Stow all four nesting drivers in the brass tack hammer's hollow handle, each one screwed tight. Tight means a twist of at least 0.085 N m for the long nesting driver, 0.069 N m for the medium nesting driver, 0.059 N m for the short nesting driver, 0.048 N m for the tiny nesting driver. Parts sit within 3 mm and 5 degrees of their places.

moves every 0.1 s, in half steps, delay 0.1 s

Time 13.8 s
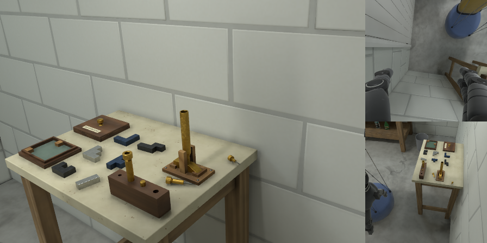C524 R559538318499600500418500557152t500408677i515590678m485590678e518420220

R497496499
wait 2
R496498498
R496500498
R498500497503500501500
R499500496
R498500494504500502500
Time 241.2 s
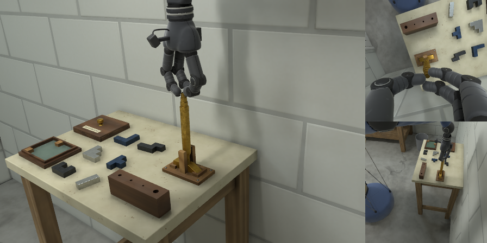C524 R494576462500600500450500586000t500488658i515513661m485503656e517454360

R497500499500504500500i500485491
R499500498500526500500t500511494i500484491
R498500497500548500500m500497499e510520501
R498500497500548500500
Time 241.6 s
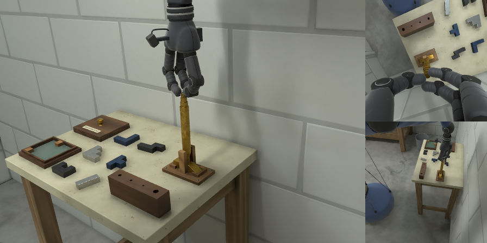C524 R494576461499600500467500594000t500489658i515513661m485501656e519456359

R499500498500534500500
R500500500499518498500
R500500500499506498500
Rt500511494i500484490m500497498
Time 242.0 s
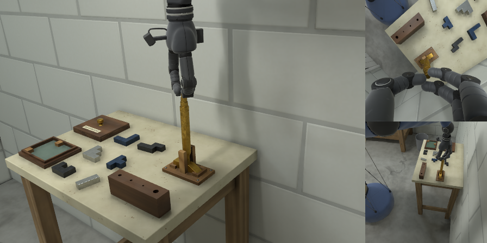C524 R494576461500600499483500599000t500489658i515512661m485501656e519458359

hold
R500500500500504500500
R502500499500524500500
R501500497500542500500
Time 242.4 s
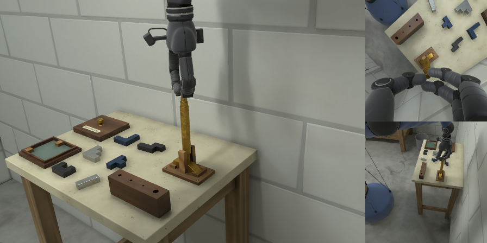C524 R494576461499600500491500600000t500489657i515512661m485501656e520459359

R501500497500540500500e506514501
R502500499500530500500t500511493i500486492
R502498499499518498500
hold
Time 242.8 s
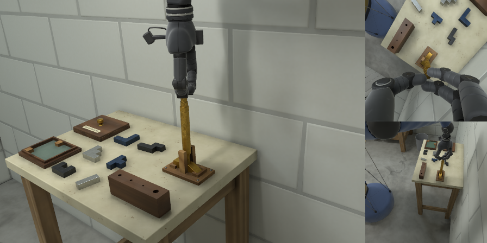C524 R494576460500600499514501599000t500489657i515511661m485501656e521460359

R503500501
hold
R497498499
hold
hold
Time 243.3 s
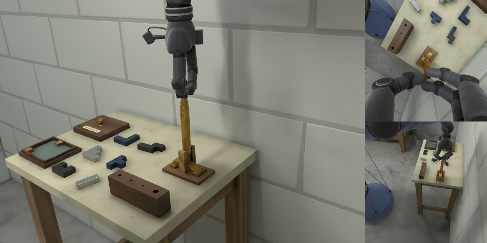C524 R494576460500600499515501599000t500490657i515505657m485501656e521460359

Rt500511494i500495499m500495498
hold
R497498499
Rt500511493i500495498m500494498
hold
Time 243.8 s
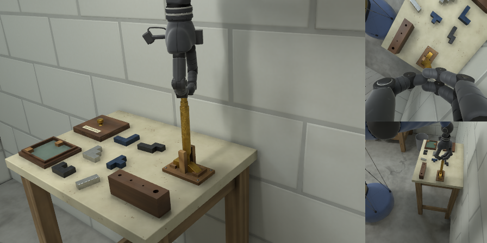C524 R494576460500600499515501599000t500492657i515501656m485501657e521460358

Rt500511493
Rt500511494
R499498503t500502500i500505504m500504503
R503500505t500484509i500522511m500515508
Rt500472512i500539515m500535514
Ri500542515m500529511
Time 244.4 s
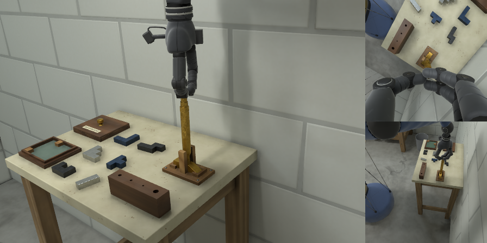C524 R494576460500600499515501599011t500478666i515506659m485516666e521460359

Rt500479504i500543513m500526506
Rt500488502i500518503
Rt500492501i500504500
Rt500498499i500498499
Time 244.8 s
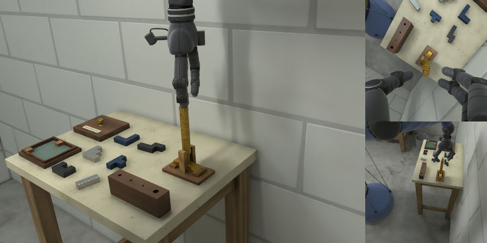C524 R495577461500600499515501599064t500457671i515546673m485541672e521461359

Rt500499499
Ri500498500
hold
R497496499
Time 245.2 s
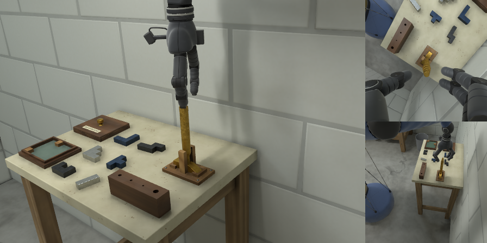C524 R494577461500600499515501599064t500456670i515543672m485542672e521461359

R497480499
R496462498e490470495
R494444494e482446490
R488428489e484446487
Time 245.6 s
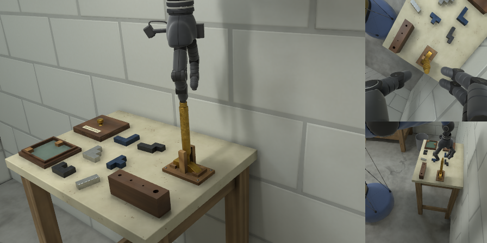C524 R494571460500600499515501599064t500456670i515543672m485542672e520457358

R476420475500500500500e495454477
R467422464e492442469
R466430462e482432469
R468442466e486450475
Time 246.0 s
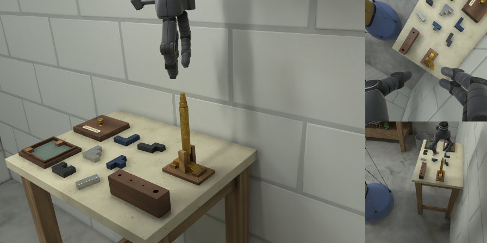C524 R489553453500600500515500599064t500456670i515543672m485542672e517439350

R474458474e495474482
R482472483
R492484491
R495494496
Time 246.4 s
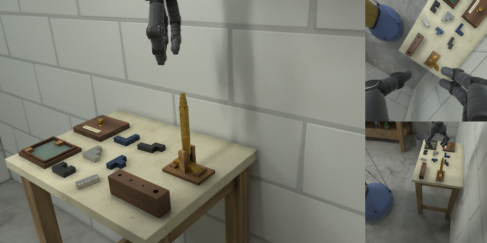C524 R485547449500600500515500599064t500456670i515543672m485542672e516434346

hold
hold
R510532520500468500500t500502498i500496494m500496494
R525568539500434500500t500509492i500488488m500488488e488530541
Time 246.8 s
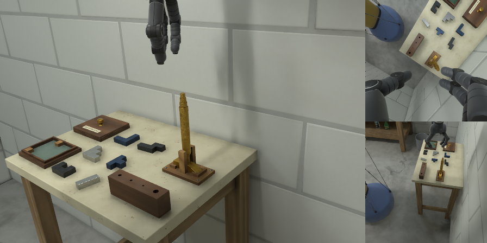C524 R486549451500600500505500600062t500457670i515541671m485541670e516435348

R529582545500420500500t500512489i500488490m500489490e483530547
R524572541502418499500t500509491i500490494m500490494e482524543
R521560532503430498500t500505495i500492498m500493498e485524536
R515552523503446498500e498538530
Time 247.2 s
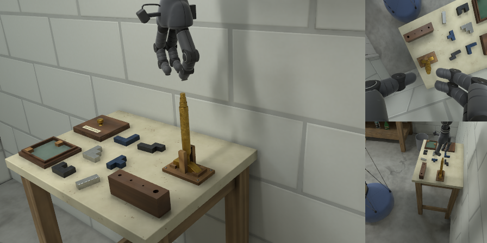C524 R492566460500600499449501586036t500469659i515528660m485527660e511440357

R509544513502464499500t500503500i500495500m500495500e512552523
R503536508502482499500t500506501i500495500m500495500
R501526504502492499500
R498514501t500504500i500498500
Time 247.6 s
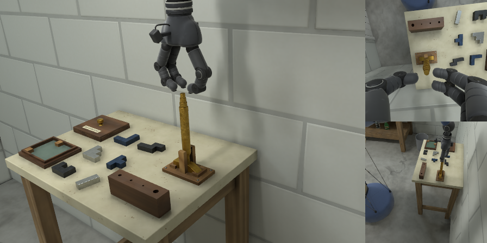C524 R494575462500600499434500575025t500474659i515522660m485522660e513448360

R496504501t500500499m500500501
Rt500500499i500498500m500498500
Rt500502500i500499500m500499500
Rt500502500i500499499m500498499
Ri500501500m500501500
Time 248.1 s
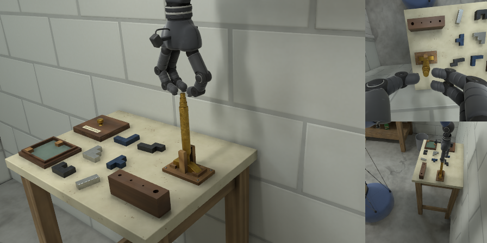C524 R494576462500600500434500575021t500477658i515521660m485521660e513448361

Rt500501500m500501500
hold
R499498498
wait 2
R497496499
hold
R496498498t500505500i500495500m500495500
R496500498
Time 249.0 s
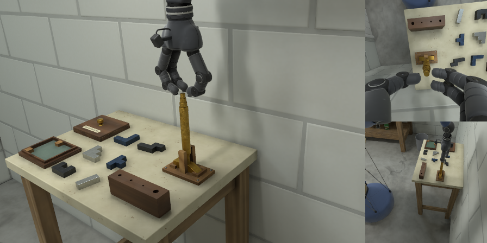C524 R494576462500600500434500575019t500478658i515520660m485520660e513448360

R496500498i500495500m500495500
Rt500503500i500495500m500495500
Rt500503500i500495500m500495500
Rt500503500i500495500m500495500
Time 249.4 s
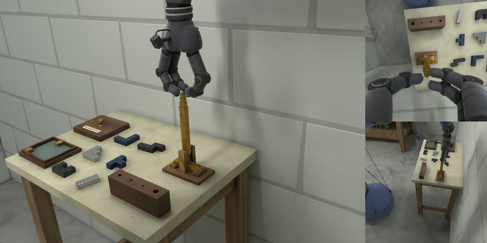C524 R494576462500600500434500575008t500483658i515514660m485514660e513448360

R497498499t500504500i500500499m500495500
Rt500504500i500501500m500495500
Rt500501499i500497499m500499499
Rt500504497i500492497m500497497
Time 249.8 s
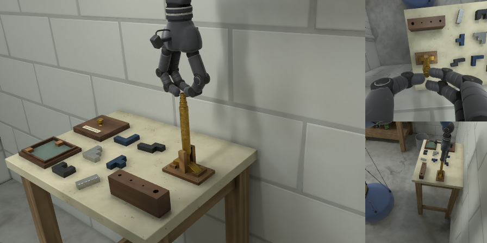C524 R494576462500600500434500575002t500486658i515514661m485509659e513449360

Rt500504496i500491496m500497497
Rt500504497i500493497m500498499
Rt500505497i500492497m500498500
hold
R497498499500504500500i500491497
R497498499500508500500t500507496i500490496m500498499
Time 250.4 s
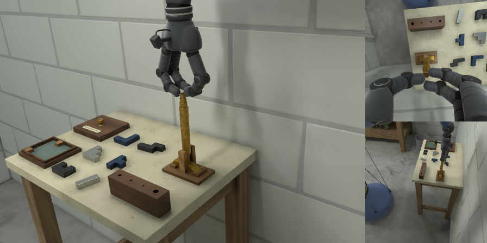C524 R494576462500600500434500575001t500486658i515513661m485505658e513449360

R499498498500512500500t500508496i500490495m500498499
R499498498500520500500t500509494i500489494m500497498
R498498497500524500500t500510494i500487493m500497498
R498498497500526500500t500511493i500486493m500497498
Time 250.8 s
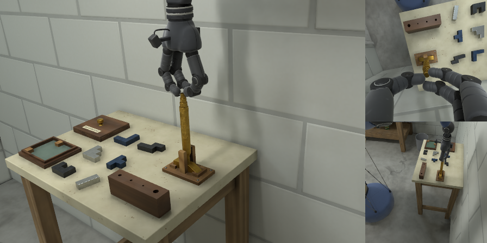C524 R494576462499600500446500584000t500487658i515513661m485503656e515451360

R499498498500520500500
Rt500512493i500484492m500497499
R497500499499502498500
hold
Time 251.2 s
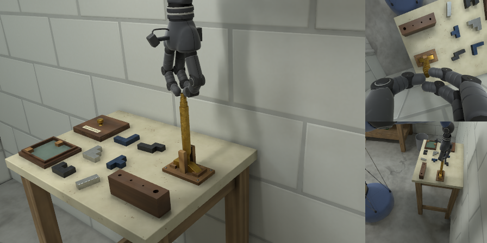C524 R494576461499600499454500589000t500488658i515514661m485501656e516452360

hold
hold
R497500499502512499500
R499500498502524499500e504510502
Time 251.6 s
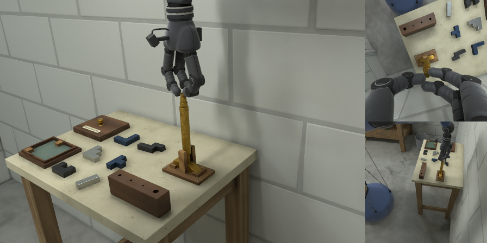C524 R494576461500600500457500590000t500488658i515514661m485501656e516452359

R499500498500526500500
R497500499499522498500
R496500498499512498500
hold
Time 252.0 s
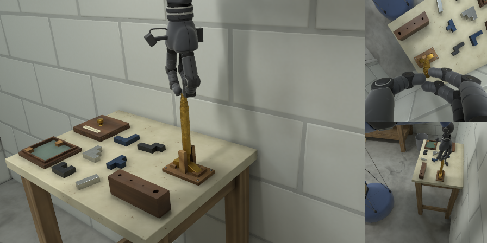C524 R494576461500600500472500596000t500488658i515513662m485501656e517453359

R497500499500500500500
hold
R497500499500502500500
R497500499500516500500i500484491
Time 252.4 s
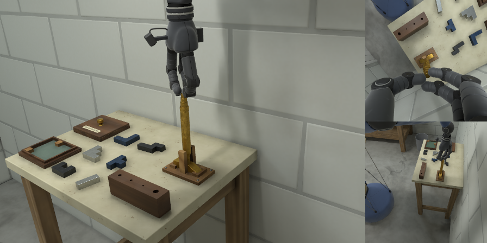C524 R494576461499600500473500596000t500488658i515513662m485501656e517453359

R498500497500530500500
R498500497499532498500
R499500498499528498500
R497500499500516500500
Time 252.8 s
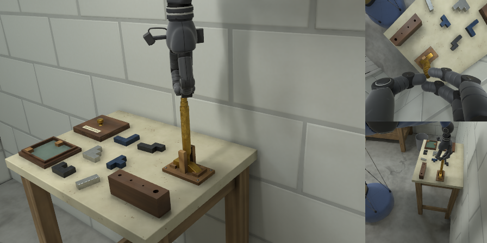C524 R494576461500600500494500600000t500489658i515513661m485501656e519456359

hold
Rt500511494i500483490m500497499
hold
R499500498499502498500
R499500498499516498500e498504504
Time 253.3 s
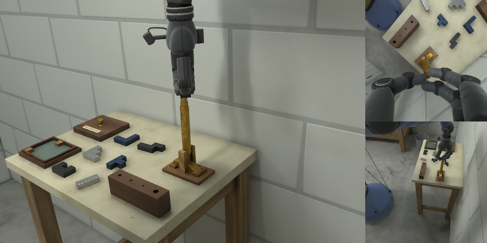C524 R494576461499600500497500600000t500489658i515513661m485501656e519456359

R498500497500530500500
R498500497500532500500
R501500497500526500500
R500500500500516500500t500511493i500492498m500495498
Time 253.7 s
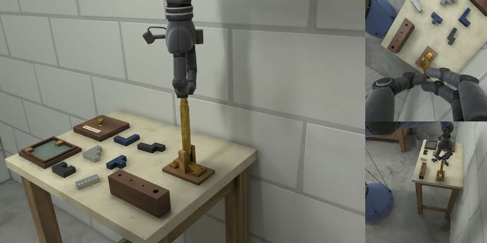C524 R494576460499600500517500599000t500491657i515503656m485501656e520458358

Rt500511493
Ri500494498
Rt500512493
R500500500499502498500m500494498
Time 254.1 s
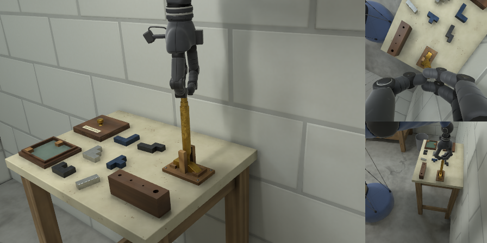C524 R494576460499600500521500598000t500491658i515502657m485501657e521458358

R500500500499516498500
R497500499500530500500
R499500498500532500500t500512492i500493497m500494497e504512499
R499500498500526500500
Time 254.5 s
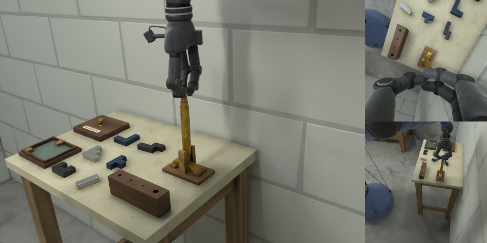C524 R493576460499600500538501592000t500491658i515502657m485501657e521460358

R499500498500516500500
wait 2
Rt500512493
R500498500t500506495i500501499m500500499
Rt500495499i500511502m500510502
